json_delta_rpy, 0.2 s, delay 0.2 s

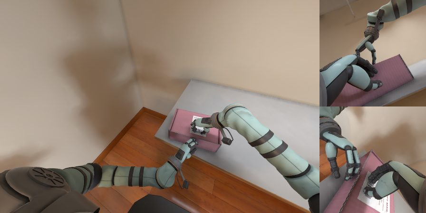R 489 11 95, 10 1 -99, 11 99 2, 19, tips 12 24 104, 18 56 105, 3 56 105. L 431 9 48, 73 -49 -47, -57 -6 -82, 19, tips 13 -24 105, 18 -55 105, 4 -55 106. Base. Head 24 38. Camera 141 36 584, 63 32 -70, 40 -91 -5

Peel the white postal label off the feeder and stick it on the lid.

{"right": {"position": {"x": 0.3, "y": -0.3, "z": 9.1}, "grip": 0.32}, "left": {"position": {"x": -0.4, "y": -0.1, "z": 0.2}, "grip": 0.25}}
